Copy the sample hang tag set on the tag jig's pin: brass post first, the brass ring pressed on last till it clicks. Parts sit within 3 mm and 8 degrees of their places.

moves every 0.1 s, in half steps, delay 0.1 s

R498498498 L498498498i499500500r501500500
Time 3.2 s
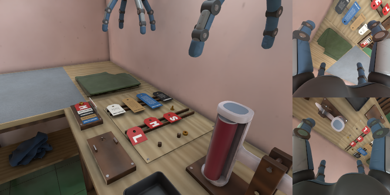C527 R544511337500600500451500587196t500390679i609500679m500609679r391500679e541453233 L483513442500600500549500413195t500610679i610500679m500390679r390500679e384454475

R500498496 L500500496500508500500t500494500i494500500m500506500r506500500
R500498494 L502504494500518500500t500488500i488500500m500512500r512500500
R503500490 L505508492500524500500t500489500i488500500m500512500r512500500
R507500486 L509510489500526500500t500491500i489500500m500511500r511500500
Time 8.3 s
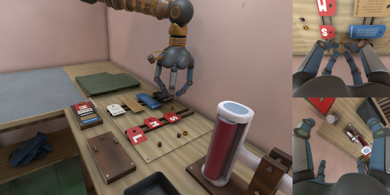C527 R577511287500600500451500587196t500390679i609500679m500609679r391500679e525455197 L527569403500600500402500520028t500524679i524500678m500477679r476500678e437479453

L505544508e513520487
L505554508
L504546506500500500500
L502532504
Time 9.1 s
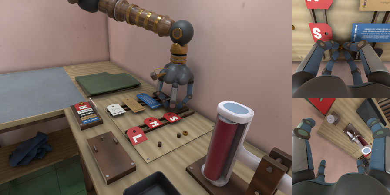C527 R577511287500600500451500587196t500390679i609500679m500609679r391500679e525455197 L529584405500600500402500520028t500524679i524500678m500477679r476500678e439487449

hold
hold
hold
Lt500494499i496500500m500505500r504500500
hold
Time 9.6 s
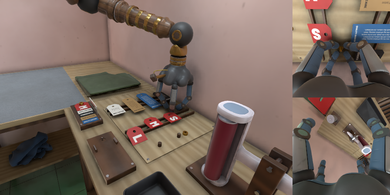C527 R577511287500600500451500587196t500390679i609500679m500609679r391500679e525455197 L529585405500600500402500520028t500524679i524500678m500477679r476500678e438487449

Lt500495500i496500500m500505500r504500500
Lt500496500i495500500m500505500r505500500
Lt500496500m500505500
Lt500495500i495500500m500505500r505500500
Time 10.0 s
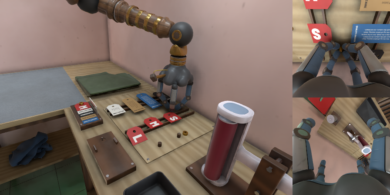C527 R577511287500600500451500587196t500390679i609500679m500609679r391500679e525455197 L529585405500600500402500520016t500518679i520500679m500482679r481500679e438487449

Lt500496500i495500500m500506500r505500500
Lt500496500i495500500m500506500r505500500
Lt500495500i495500500m500506500r505500500
Lt500499500i494500500m500501499r506500500
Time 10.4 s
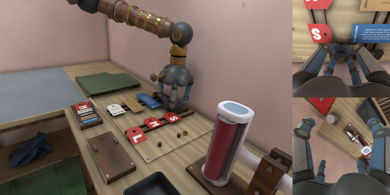C527 R577511287500600500451500587196t500390679i609500679m500609679r391500679e525455197 L529585405500600500402500520005t500513679i514500679m500487680r486500679e438487449

Lt500500499i499500499r506500499
Lt500497499i497500499m500505498r504500499
Lt500494497i494500496m500509496r505500496
Lt500494498m500508497r504500497
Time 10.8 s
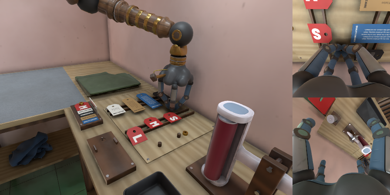C527 R577511287500600500451500587196t500390679i609500679m500609679r391500679e525455197 L529585405500600500402500519005t500512679i513500680m500488680r489500680e438487449

hold
hold
hold
hold
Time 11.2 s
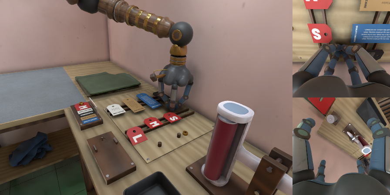C527 R577511287500600500451500587196t500390679i609500679m500609679r391500679e525455197 L529585405500600500402500519002t500511680i512500679m500489680r489500679e438487449

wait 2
L498496500
L498492500
L498486500
L496480500
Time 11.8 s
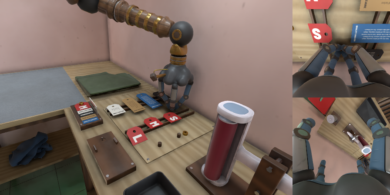C527 R577511287500600500451500587196t500390679i609500679m500609679r391500679e525455197 L529584405500600500402500520002t500511680i512500679m500489680r489500679e438487449

L492470497e504484502
L489460491e502478506
L472458476e495482510
L447466454e487488513
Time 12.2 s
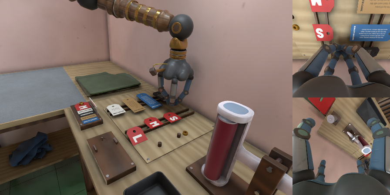C527 R577511287500600500451500587196t500390679i609500679m500609679r391500679e525455197 L528578404500600500402500520002t500511680i512500679m500489680r489500679e438483451

L430476441e483496513
L424488435e485504509
L424498433e490510503
L424500435e492512501
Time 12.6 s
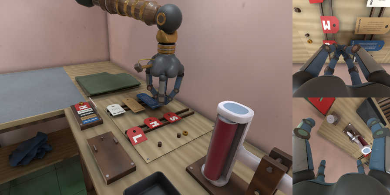C527 R577511287500600500451500587196t500390679i609500679m500609679r391500679e525455197 L514573391501600500402500519002t500511680i512500679m500489680r489500679e434481455

L424500435e494514500
L424500433i494499497m501508496e500514496
L422500433e502516494
L424500433e507518490
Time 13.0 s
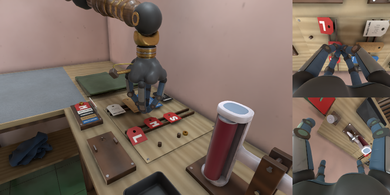C527 R577511287500600500451500587196t500390679i609500679m500609679r391500679e525455197 L498573377500600500402500519002t500511680i512500679m500489680r489500679e432484455

L424500433e509520489
L424498435e511522485
L428500439e513522483
L436502445e515522481
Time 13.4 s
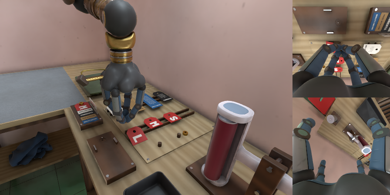C527 R577511287500600500451500587196t500390679i609500679m500609679r391500679e525455198 L481573362500600500402500519002t500511680i512500679m500489680r489500679e433488453

L449504456e513522483
L464508467e509518489
L475510480
L485510489i494500497r503500498
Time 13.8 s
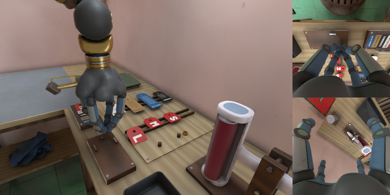C527 R577511287500600500451500587196t500390679i609500679m500609679r391500679e526455198 L470574351500600500402500519002t500511680i512500679m500489680r489500679e436493449

L492508495
L496506500
L498506500
L498504500
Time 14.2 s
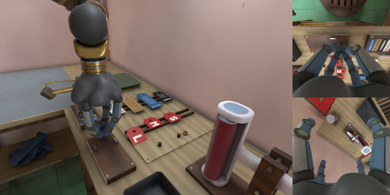C527 R577511287500600500451500587196t500390679i609500679m500609679r391500679e526455198 L468576350500600500402500519002t500511680i512500679m500489680r489500679e436494448

hold
hold
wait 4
L496502502
L496504502
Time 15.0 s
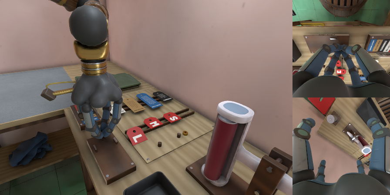C527 R577511287500600500451500587196t500390679i609500679m500609679r391500679e526455198 L468577350500600500402500520002t500511680i512500679m500489680r489500679e436495448

L496504502
hold
L496502500
L496506500
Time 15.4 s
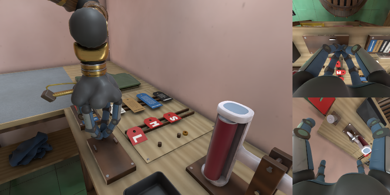C527 R577511287500600500451500587196t500390679i609500679m500609679r391500679e526455198 L468578350500600500402500520002t500511680i512500679m500489680r489500679e436495448

L498508500
L498508502
L498510502
L500512502
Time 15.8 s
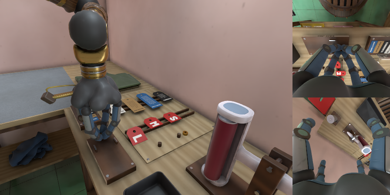C527 R577511287500600500451500587196t500390679i609500679m500609679r391500679e526455198 L468579350500600500402500520002t500511680i512500679m500489680r489500679e436496448

L498498502
hold
hold
hold
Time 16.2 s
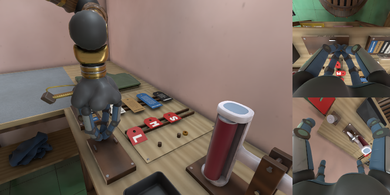C527 R577511287500600500451500587196t500390679i609500679m500609679r391500679e526455198 L468579350500600500402500520003t500512680i512500679m500489680r489500679e435496448

hold
hold
L500496502
L500494502
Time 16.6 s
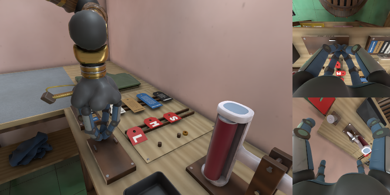C527 R577511287500600500451500587196t500390679i609500679m500609679r391500679e526455198 L468579350500600500402500520003t500512680i512500679m500489680r489500679e435496448

L500496502
L500498504
L500498504498500498500
hold
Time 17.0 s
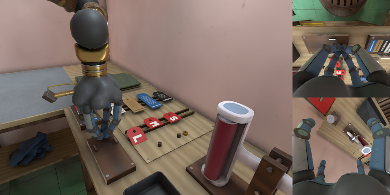C527 R577511287500600500451500587196t500390679i609500679m500609679r391500679e526455198 L468578351500600500402500519003t500512680i512500679m500489680r489500679e435496448

hold
hold
L498502500
L496504500502500500500
L496504500
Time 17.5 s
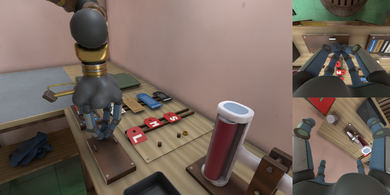C527 R577511287500600500451500587196t500390679i609500679m500609679r391500679e526455198 L468578351500600499402501520003t500512680i512500679m500489680r489500679e435496449

L498506500
L498508500
L498508502
L496506502
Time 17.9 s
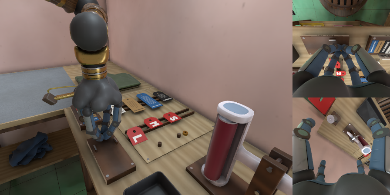C527 R577511287500600500451500587196t500390679i609500679m500609679r391500679e526455198 L468580350500600500402500520003t500512680i512500679m500489680r489500679e435497448

L496506500
L498506500
L498504502
hold
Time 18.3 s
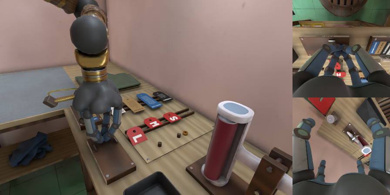C527 R577511287500600500451500587196t500390679i609500679m500609679r391500679e526455198 L468581350500600500402500519003t500512680i512500679m500489680r489500679e435497448

hold
Lt500495497i496501498m500506497r502500499
Lt500498499i499500499m500502499r501500500
Lt500501500i501500500m500499500r499500500
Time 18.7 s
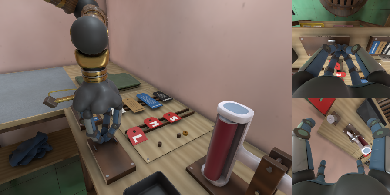C527 R577511287500600500451500587196t500390679i609500679m500609679r391500679e526455198 L468582350500600500402500520003t500512680i512501679m501489680r489500679e435497448

Lt500501500i501500500m500498500r499500500
Lt500502500i502500500m500498500r498500500
Lt500503500i502500500m500497500r497500500
Lt500506500i505500500m500493500r494500500
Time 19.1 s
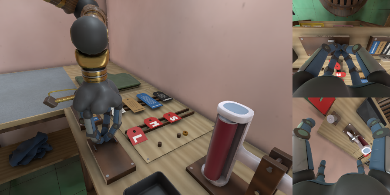C527 R577511287500600500451500587196t500390679i609500679m500609679r391500679e526455198 L468582351500600500402500519006t500513680i514501680m501488680r487500679e435497448

Lt500512499i510499499m500486499r489500500
Lt500512499i508499499m499489499r492500500
Lt500509499m499494500
Lt500501500
